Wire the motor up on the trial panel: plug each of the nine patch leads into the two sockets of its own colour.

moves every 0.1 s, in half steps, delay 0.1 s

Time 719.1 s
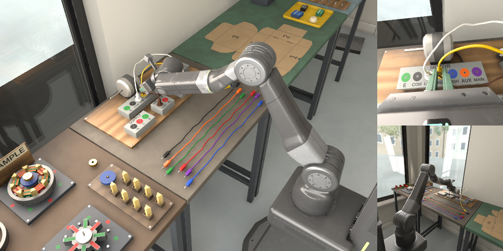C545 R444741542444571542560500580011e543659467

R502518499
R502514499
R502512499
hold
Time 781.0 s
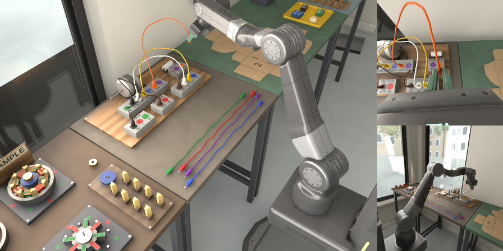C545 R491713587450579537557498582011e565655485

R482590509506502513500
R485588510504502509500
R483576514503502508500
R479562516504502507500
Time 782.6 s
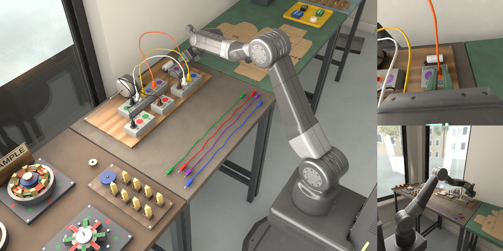C545 R482740593442570541559501581011e557663494

R501514497
hold
hold
hold
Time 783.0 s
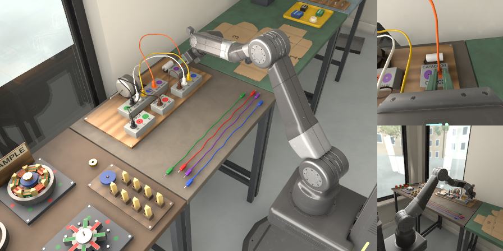C545 R482742593442570542559501581011e557664494

R501514497
R501524497
R501530497
R502534499
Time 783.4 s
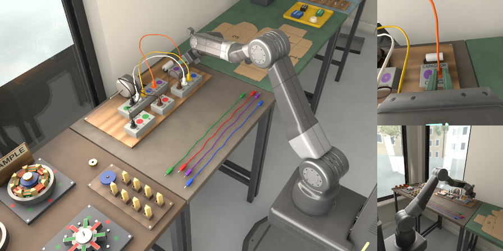C545 R482744593442569543559500581011e557664494

R502528499
R501526497
R501516497
R501504497
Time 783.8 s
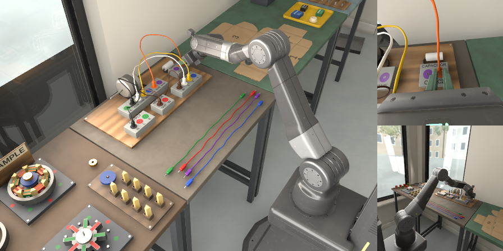C545 R482744593441569543559500581011e557664494

R501500497
R501496497
hold
hold
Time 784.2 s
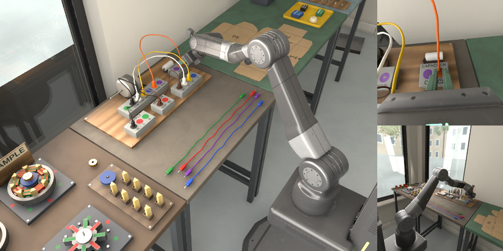C545 R482744593443570542559500581011e557664494

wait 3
R502500499
R502502499500500500510
R501504497500500500508
hold
hold
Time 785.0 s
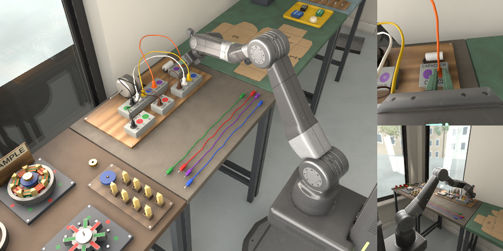C545 R482744593442570542559500581011e557664494

hold
hold
hold
hold
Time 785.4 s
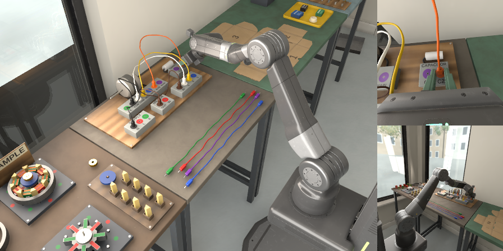C545 R482745593443571542559500581019e557664494

hold
R502498499
R502496499
R511486491
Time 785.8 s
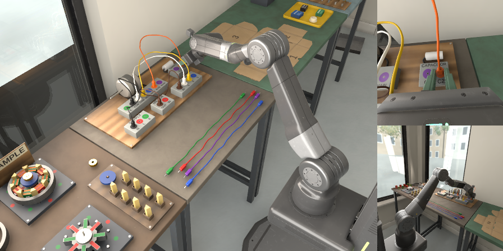C545 R482745593443571542559500581019e557664494

R521472481
R533452474497502499500
R538434471494504499500
R541418468489508498500
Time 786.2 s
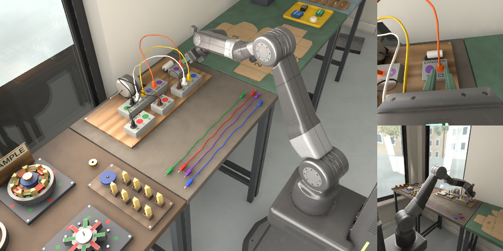C545 R488736589443571541560502580019e562658489

R540408467483512496500
R536408456478514495500
R530418440473518496500
R516442421472520497500
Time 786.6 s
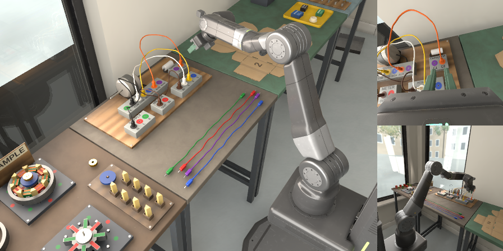C545 R496717579450579535569512572019e569650479

R502470403471522495500
R491494394470522493500
R488504389468522495500
R485506388469522496500
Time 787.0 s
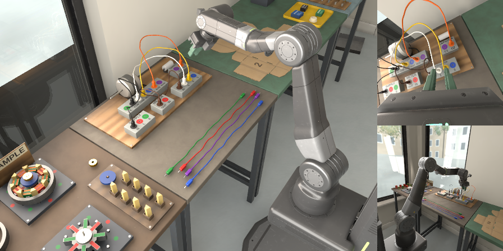C545 R495714558458587524580523555019e572645469

R485506388469520496500
R485508388468520495500
R485508388468522495500
R484506387469522496500
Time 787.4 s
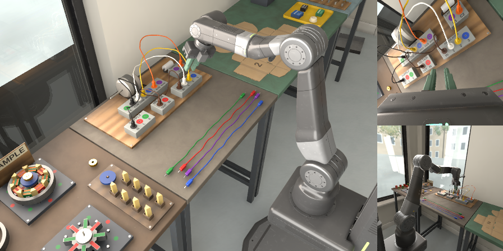C545 R491716534463593510588531535019e574642460

R487506387469522496500
R488506389468522495500
R485508388468522495500
R485508388469520496500
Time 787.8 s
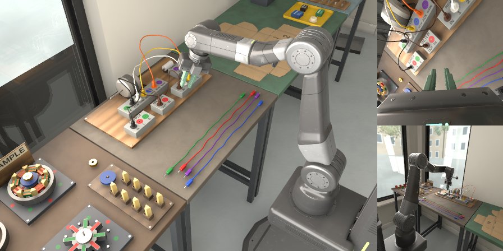C545 R488718510467594495594533512019e575640454

R485506388467520497500
R486506390467522497500
R486506390469522496500
R488506389468522495500
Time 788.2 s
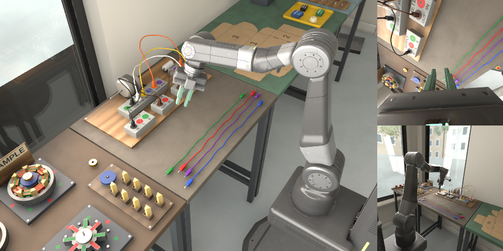C545 R485720486468592478595531489019e578639449

R486506390468522495500
R486514397469522496500
R488522408469520496500
R491536427469520496500
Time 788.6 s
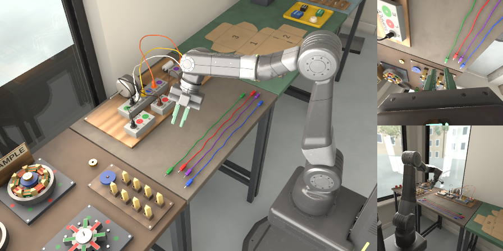C545 R482723464466587463592522468019e579638445

R493550445467522497500
R497566466469522496500
R499576484469522496500
R500578496472520497500
